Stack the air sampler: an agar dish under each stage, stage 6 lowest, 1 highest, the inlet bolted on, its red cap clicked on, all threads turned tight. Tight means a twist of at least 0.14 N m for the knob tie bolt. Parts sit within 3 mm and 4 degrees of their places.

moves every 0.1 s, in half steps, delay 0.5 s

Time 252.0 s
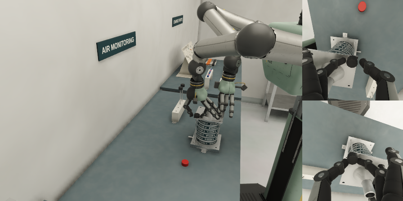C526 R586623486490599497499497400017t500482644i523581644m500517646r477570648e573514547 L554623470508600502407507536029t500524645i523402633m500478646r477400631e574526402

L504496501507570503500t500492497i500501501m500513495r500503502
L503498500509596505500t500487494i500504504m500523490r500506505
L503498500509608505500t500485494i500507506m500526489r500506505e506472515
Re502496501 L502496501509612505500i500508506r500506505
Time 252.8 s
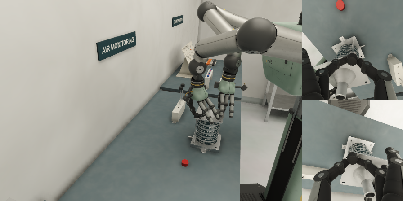C526 R586623486490600498498497400017t500482644i523581644m500517646r477577645e573514547 L555623470509600502456502590019t500518644i523402633m500481646r477402633e575521405

L497494507511598506500t500485494i500506503r500507504
L498494509509582505500i500506503r500507504
L500494510506546502500i500506503m500524490r500507504
L501494508504518501500i500506503r500507503
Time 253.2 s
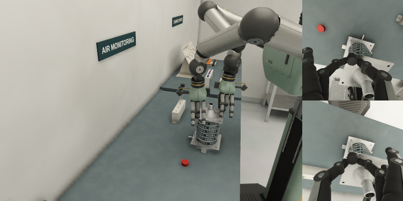C526 R586623485490600498498498400017t500482644i523581644m500516646r477577645e573513547 L555623469509600501538495592019t500518644i523410639m500481645r477410639e577515407

Li500505502
hold
Rt500512495i500499500m500482492
R513498500500494497500t500504499m500494498
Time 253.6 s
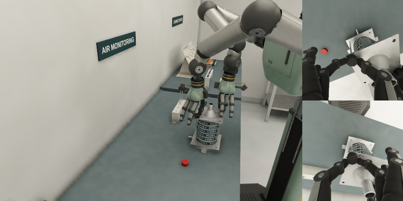C526 R586623485490600498498498400017t500482644i523581644m500516646r477577645e573513547 L555623469509600501580492559019t500519645i523416642m500481645r477417642e578512410

R513498500501488498500t500499500i500501500m500501500
R513498500503470500500i500501500
R513500500504450501500
R507500501506422502500t500500499m500500499e501492498
R504500501507402503500t500498499i500501499m500502499r500502499
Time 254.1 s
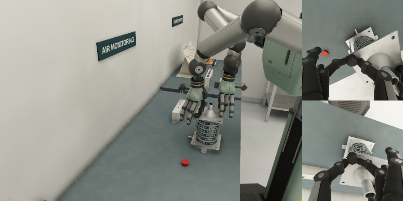C526 R586623485490600498498498400017t500482644i523581644m500516646r477577645e573513547 L555623469509600502582492557019t500519645i523422645m500481645r477423645e578511410

R503500503507406503500t500497499m500503499
R503498503506426502500m500503500e504492501
R502498501503456500500
Ri500509495m500501501r500510495
